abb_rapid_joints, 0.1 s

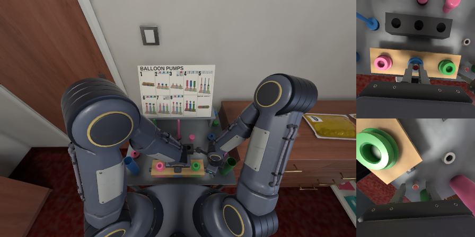R joints -12 40 -7 139 -68 25 15, 262 -196 24, -9 -15 -98, 87 -50 -1, 53. L joints -57 40 -8 132 -43 22 90, 271 0 88, 17 0 -98, 0 -100 0, 16. Torso joints 516. Base. Camera 48 -1 744, 63 0 -78, 0 -100 0
T_ROB_R: MoveAbsJ [-12.0,40.2,-6.7,139.1,-67.9,25.4,15.0], vmax, fine, tool0;
T_ROB_R: g_MoveTo 53.0;
T_ROB_L: MoveAbsJ [-56.6,40.2,-8.5,132.2,-43.3,22.4,90.1], vmax, fine, tool0;
T_ROB_L: g_MoveTo 16.1;
Set_torso [515.6];
Set_base [0.0,0.0,0.0];

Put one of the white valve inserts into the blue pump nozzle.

T_ROB_R: MoveAbsJ [-11.9,40.0,-6.5,139.1,-67.6,25.6,14.7], vmax, fine, tool0;
T_ROB_R: g_MoveTo 13.0;
T_ROB_L: MoveAbsJ [-56.6,40.3,-8.5,132.2,-43.3,22.3,90.2], vmax, fine, tool0;
T_ROB_L: g_MoveTo 42.1;
Set_base [0.2,0.0,0.0];
